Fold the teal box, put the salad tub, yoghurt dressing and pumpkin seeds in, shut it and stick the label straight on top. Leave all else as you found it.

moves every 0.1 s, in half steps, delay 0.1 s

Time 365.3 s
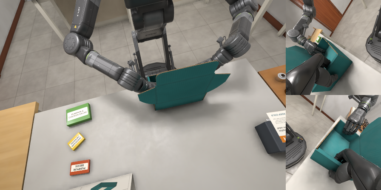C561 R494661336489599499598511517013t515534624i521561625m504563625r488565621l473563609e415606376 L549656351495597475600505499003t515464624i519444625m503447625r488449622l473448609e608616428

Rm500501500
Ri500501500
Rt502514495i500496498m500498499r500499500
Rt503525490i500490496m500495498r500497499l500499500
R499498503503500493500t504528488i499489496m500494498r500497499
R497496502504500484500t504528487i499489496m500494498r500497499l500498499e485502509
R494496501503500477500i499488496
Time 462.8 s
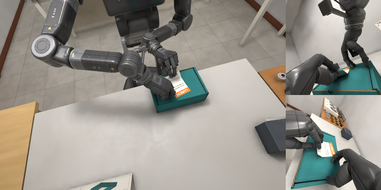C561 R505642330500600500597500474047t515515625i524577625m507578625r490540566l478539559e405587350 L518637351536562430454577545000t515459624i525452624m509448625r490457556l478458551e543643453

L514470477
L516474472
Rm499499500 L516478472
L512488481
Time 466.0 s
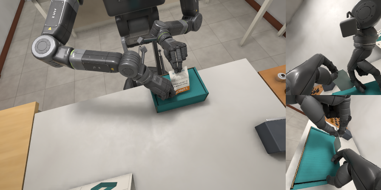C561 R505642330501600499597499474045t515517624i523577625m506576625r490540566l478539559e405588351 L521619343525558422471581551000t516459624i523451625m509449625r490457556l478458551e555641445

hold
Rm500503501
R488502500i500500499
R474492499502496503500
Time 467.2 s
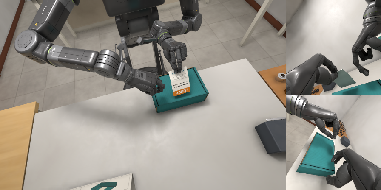C561 R494631329511599499599489492046t515516624i523577625m506578625r490540566l478539559e391583354 L521619343525558422470581551000t516459624i523451625m509449625r490457556l478458551e555641445

hold
Li495517491m498513493
hold
R503498501 Lm500511494
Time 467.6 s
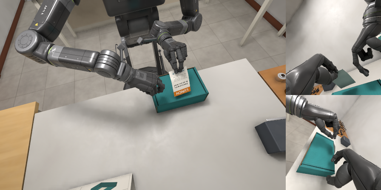C561 R494631329511599499599489492046t515516624i523577625m506578625r490540566l478539559e391583354 L521619343525558422470581551000t515459624i523451625m503449625r490457556l478458551e555641445

Lt507472486i495518490m504505497
hold
R501500502 Lt505472486m499510494
Lt504473487i494518491m498512493
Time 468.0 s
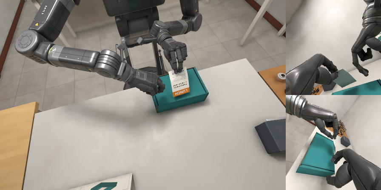C561 R494631329511599499599489492046t515516624i523577625m506578625r490540566l478539559e392583354 L521619343525558422470581551000t517459624i524450625m507448626r490457556l478458551e555641445

L499502503
L499516510501508495500i494517491m496513492
L498532520503516489500
R501498502 L499536522m497512493
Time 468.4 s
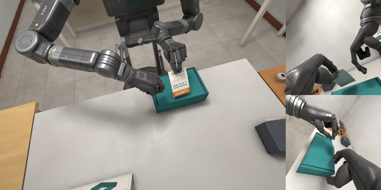C561 R494631329511599499599489492046t515516624i523577625m506578625r490540566l478539559e392583354 L521621344523558422474581553000t517459624i524450625m508449625r490457556l478458551e556641446

R508498502 L497534518
R543504505500498504500e543496481 L495532519
R581510507501496509500e584496468 L495534522i494518491m503507497
R606512509500494512500e608496466 L497538523m504505498
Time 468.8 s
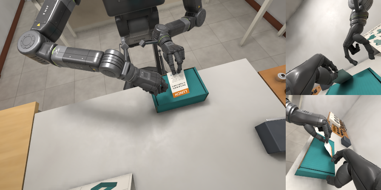C561 R499632330509600499599491493046t515516624i523577625m506578625r490540566l478539559e395583352 L520629348522558421478581554000t516459624i524450625m502449625r490457556l478458551e561639452

R607514511500494512500e613498474 L499538522t504473487m503506497
R595514511501496509500 L498540520t503474487m501510495
R575516509500498507500 L495536515m500512494
R545524506 L496524509
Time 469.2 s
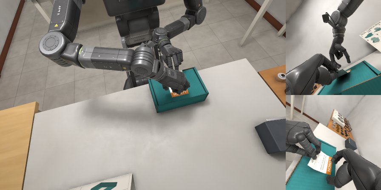C561 R520635332501600500600499496046t515516624i523577625m506578625r490540566l478539559e417583347 L520637352522558421478581554000t516459624i524451625m506448626r490457556l478458551e561639457

R518528503
R502518499 Lm497512493
hold
L498498501
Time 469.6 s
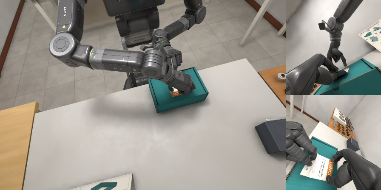C561 R524639332500600500600500496046t515516624i523577625m506578625r490540566l478539559e424585347 L519639353522558421478581554000t516459624i524451625m506448626r490457556l478458551e561638458

R498500501 Lm500510494
hold
hold
R498498501 L498498501
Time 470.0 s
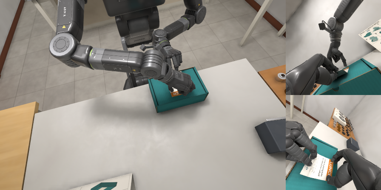C561 R524640332500600500600500496046t515516624i523577625m506578625r490540566l478539559e424585347 L519639353522558421478581554000t515459624i524451625m504448625r490457556l478458551e561638458

L498496504
R498498501
hold
L498500501
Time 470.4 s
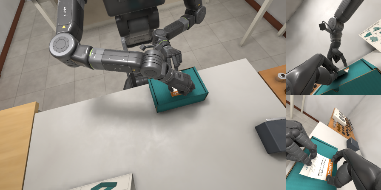C561 R524640332500600500600500496046t515516624i523577625m506578625r490540566l478539559e424585347 L519639353522558421478581554000t515459624i524451625m504448625r490457556l478458551e561638458

hold
R498502501
R498510501
R497516502
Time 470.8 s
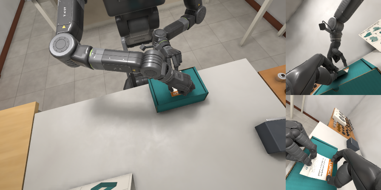C561 R524640332500600500600500496046t515516624i523577625m506578625r490540566l478539559e424586347 L519639353522558421478581554000t515459624i524451625m504448625r490457556l478458551e561638458

R498518504 Lt503474487i494518490m501510495
R498514504
hold
Rt500500501
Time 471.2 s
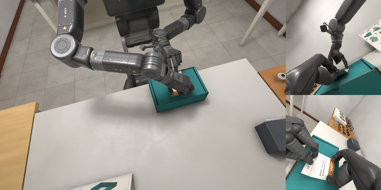C561 R524642332501600499600499496046t515516624i523577625m506577624r490540566l478539559e424587348 L519639353522558421478581554000t515460624i523451625m505448625r490457556l478458551e561638458

Rm500501501
Ri500500501
Rm500501501 Lt502486495i498510496m500505498
Lt500499500i500500501m500501500
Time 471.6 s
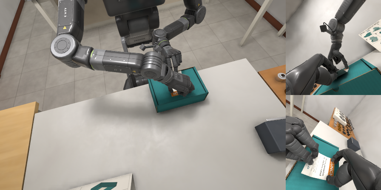C561 R524642332501600500600499496045t515517625i523577625m506577625r490540566l478539559e424587348 L519639353522558421478581554000t515460624i523451625m505448625r490457556l478458551e561638458

Rm500501501 Lt500501500i500499500m500499500
Lt500501500i500498500m500498500
Lt500502499i500495500m500497499
Rt501499500i501500499 Lt500501499i499499499m500497500
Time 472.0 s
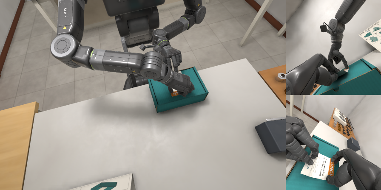C561 R524642332501600499600499496045t515517625i523577626m506577625r490540566l478539559e424587348 L519639354522558421478581554000t515463624i523452625m505447626r490457556l478458551e561638458

Lt500508500i500490499m500491500r500502503l501502502
Lt501515500i502476499m500486500r500503504l501502503
Rm500502501 Lt501517500i501476499m501487500r500502507l501502506
Lt501515499i501486500
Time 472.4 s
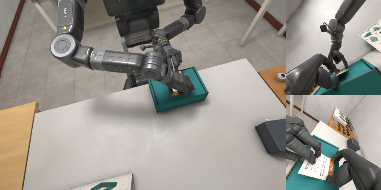C561 R524642332501600499600499496045t515516625i524577625m506577625r490540566l478539559e424587348 L519639353522558421478581554021t514473624i523438625m505436625r490459559l479460553e561638459

Ri499500501 Lt501510499i500498501r500500504l500501503
Lr500500502l500500502
Rm500503502 Lr500500502l500500502
Lt501505501r500500502
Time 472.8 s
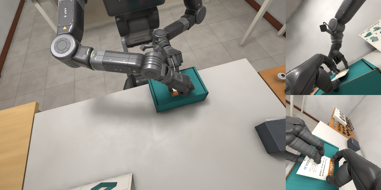C561 R524642333501600500600499497046t515516625i524577626m506576625r490540566l478539559e424587348 L519639353522558421478582553035t515480623i524430625m506431626r490460564l478461558e561638458

R497510499501500502500t501500500
Lt500502502
Rm499504502
Rm499504501 Lt500501502
L499500505t500501501
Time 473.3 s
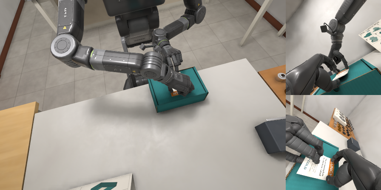C561 R524642333501600499600499497046t515516625i523577626m506576625r490540566l478539559e424587348 L519638354522558421478581554034t515480624i524431625m506431626r490460566l478461559e561638459

R497510499 L495500519
Rm500505502 L493500532t500501500
L495498538t500501500
Ri501500499 L500494547
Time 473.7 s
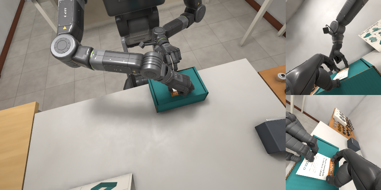C561 R524642333501600500600499497046t515516624i523577626m506577625r490540566l478539559e424587348 L518639359522558421478581554034t515480625i524431625m506431626r490460566l478461559e561638461

Rt500500499 L512488556t500497500
R497502499m500505501 L528482558502504499500t500496500
R498486497 L544480550504510500500e577452535
R498474515t499500500 L562482533508516498500e606432521
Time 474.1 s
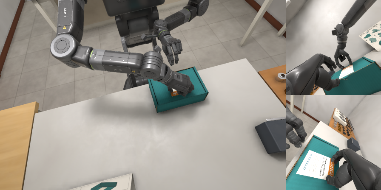C561 R523642333501600500600499497046t516516624i524577625m506579626r490540566l478539559e424587348 L521636370520559422479581555032t515477625i524431625m506431626r490460566l478461559e567634470

R490470550i499500501m500499500 L576486515512524497500
R485486560t500500501m500497499e477486497 L582486504515530498500
R488510535m500496499 L584486501515532498500
R496526509 L585486498517532497500
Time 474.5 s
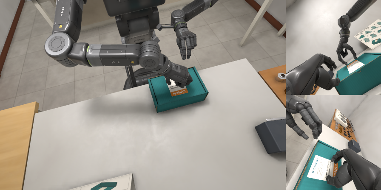C561 R522638341500600500600500497047t515516624i523577626m506579626r490540566l478539559e420585347 L537633374507565424491576565031t515476625i524431625m506431626r490460566l478461559e592615472

R497532499 L584488496517532497500
R497524499 L586488495516532495500
L585488498516532495500
R495500499 L566488498514524496500
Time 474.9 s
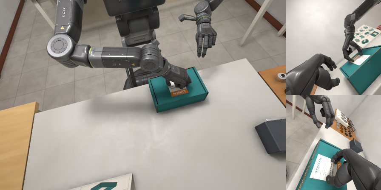C561 R522643342501600500600499497045t515516625i523576626m506576625r490540566l478539559e420587348 L554631373492573432509568573031t515476625i524431625m506431626r490460566l478461559e612576465

R496484498i501501500 L536494497509512499500
R491472517
R485466553 L498498501
R484484563
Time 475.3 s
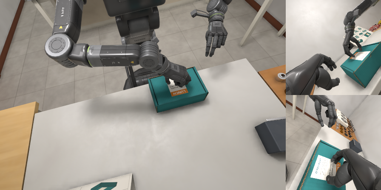C561 R521639344500600500600500496046t515516625i524577626m506577625r490540566l478539559e419586348 L561631373486577437516564575031t515476625i524431625m506431626r490460566l478461559e614556459

R490508538
R495526510
R497532499
R499524498
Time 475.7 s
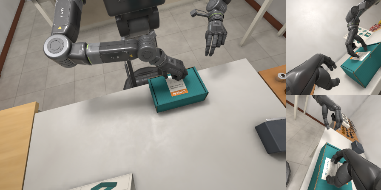C561 R519641351500600500600500496046t515516625i524577626m506577625r490540566l478539559e417587348 L561631374487577437515564575031t515476625i524431625m506431626r490460566l478461559e614556459

R500512500
R497498499
R497482499i499501500
R492460498m501501501e495472491
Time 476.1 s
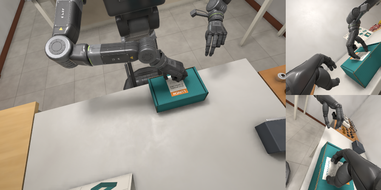C561 R519643351500600500600500497046t515516625i524577626m506577625r490540566l478539559e417588349 L561631374487577437515564575031t515476625i524431625m506431626r490460566l478461559e614556459

R480438498499502498500
R456440496499506494500
R426460493499512491500
R406478491498516489500
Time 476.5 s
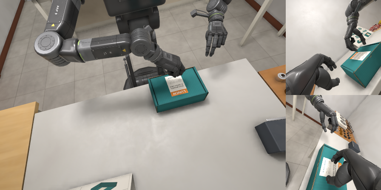C561 R514632350503600499600497494046t515516625i523577625m507578626r490540566l478539559e412583348 L561631373487577437515564575031t515476625i524431625m506431626r490460566l478461559e614556459

R401484490498518489500
R402484489498516489500
R403484490498516489500
R403482490500516488500e397482557
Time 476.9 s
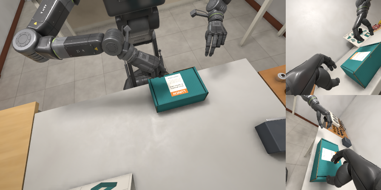C561 R494628348510599497598489482046t515516625i523577625m507578626r490540566l478539559e390582354 L560631373487577437515564575031t515476625i524431625m506431626r490460566l478461559e614556459

R402484491501516490500e399476565
R422488491500514493500e423480555
R460494496
hold
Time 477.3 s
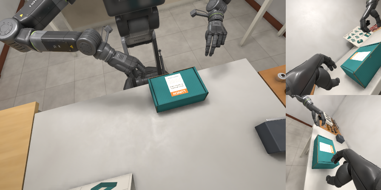C561 R477626346517598495594483471046t515516625i523577625m507578626r490540566l478539559e370579367 L560630374487577437516564575031t515476625i524431625m506431626r490460566l478461559e614556459

hold
hold
hold
hold
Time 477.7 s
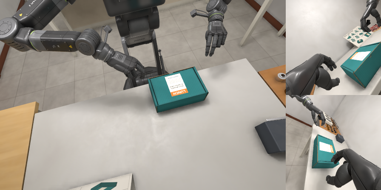C561 R477626346516599495594483471046t515516625i523577625m507578626r490540566l478539559e369578367 L561631373487577437515564575031t515476625i524431625m506431626r490460566l478461559e614556459

L497498499
R498500497
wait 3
R500498500499500498500
hold
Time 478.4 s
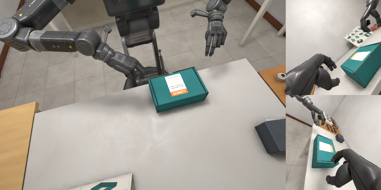C561 R477626346516599495594483471046t515516625i523577625m507578626r490540566l478539559e369578367 L560631373487577437515564575031t515476625i524431625m506431626r490460566l478461559e614556459

hold
hold
R497500499 L499500498
hold
hold
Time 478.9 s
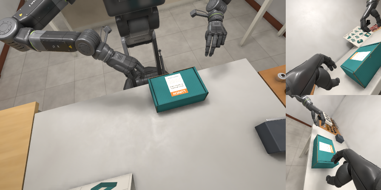C561 R477626346517598495594482471046t515516625i523577625m507578626r490540566l478539559e369578368 L560631373487577437515564575031t515476625i524431625m506431626r490460566l478461559e614557459

hold
hold
hold
hold
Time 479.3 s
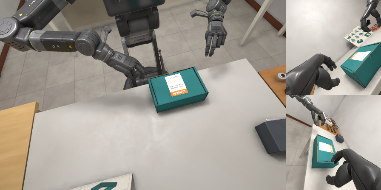C561 R477626346517598495594482472046t515516625i523577625m507578626r490540566l478539559e369578368 L560631373487577437515564575031t515476625i524431625m506431626r490460566l478461559e614557459

hold
hold
hold
hold
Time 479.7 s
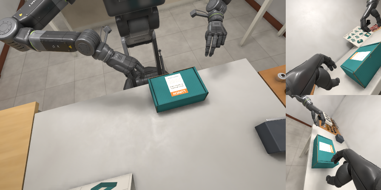C561 R477626346517598495594482472046t515516625i523577625m507578626r490540566l478539559e369578368 L560631373487577437515564575031t515476625i524431625m506431626r490460566l478461559e614557459

done
